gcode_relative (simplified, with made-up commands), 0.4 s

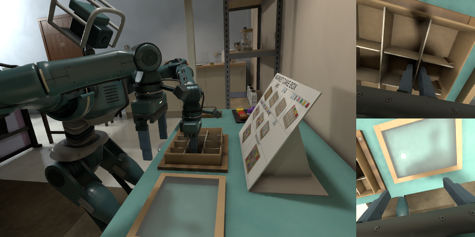R 397 -338 163, 0 0 -100, -1 -100 0, 110. L 451 -110 34, 0 0 -100, 1 -100 0, 14. Base. Camera 579 -797 373, -24 93 -29, 97 22 -9

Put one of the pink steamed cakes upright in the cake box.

T2 G91 G1 X0.8 Y0.2 Z16.2
